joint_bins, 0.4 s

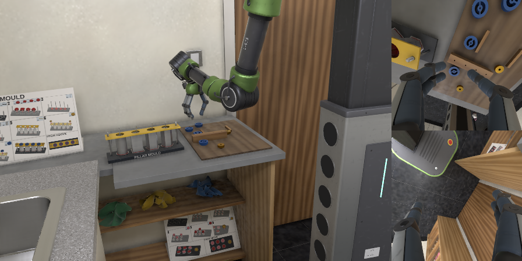R joints -37 -42 129 -4 -109 -2, 179 -159 904, 26 16 -95, 72 62 30, 126, tips 0 -75 146, 12 74 147, -12 74 147. L joints 27 12 99 40 -108 101, 504 373 997, -2 4 -100, 42 -91 -5, 40, tips 0 29 146, 12 -28 146, -12 -28 147. Torso joints 757. Base. Camera -814 583 1384, 93 -14 -33, -17 -98 -6

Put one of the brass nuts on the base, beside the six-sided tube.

128 128 128 128 128 128 255 128 128 128 128 128 128 128 128 128 100 130 105 129 127 92 82 128 128 128 128 128 128 128 128 128 128 128 128 128
